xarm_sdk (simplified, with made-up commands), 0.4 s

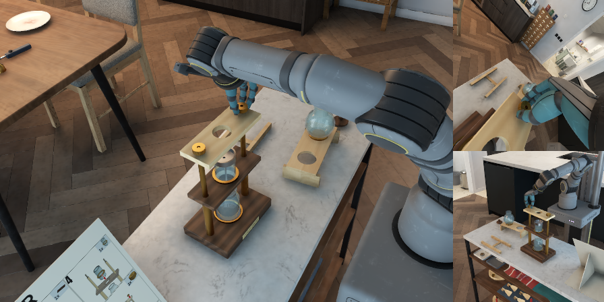R 483 -12 304, 3 0 -100, -5 -100 0, 16, tips 13 24 105, 18 52 106, 3 53 106. Base. Camera 117 589 843, 41 -60 -69, -85 -52 -5
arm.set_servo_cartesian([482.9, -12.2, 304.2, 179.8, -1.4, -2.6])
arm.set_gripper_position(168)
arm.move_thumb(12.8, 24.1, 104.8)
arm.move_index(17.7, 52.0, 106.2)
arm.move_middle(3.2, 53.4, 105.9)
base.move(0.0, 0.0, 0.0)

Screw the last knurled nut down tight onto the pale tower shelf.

arm.set_servo_cartesian([482.5, -11.3, 303.0, 179.7, -1.1, -34.3])
arm.set_gripper_position(15)
arm.move_thumb(15.1, 40.5, 99.8)
arm.move_index(17.3, 38.6, 101.1)
arm.move_middle(3.7, 47.4, 103.4)
base.move(0.1, -0.2, 0.0)
